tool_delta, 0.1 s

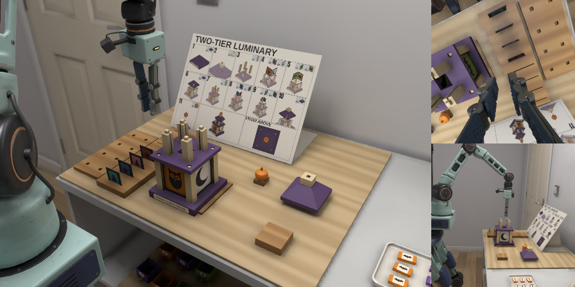R -174 441 905, 0 100 0, -73 0 68, 21. Base. Camera 1447, -1 53 85, 100 3 0

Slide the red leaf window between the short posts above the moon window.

R501509508500500519497 B500500500
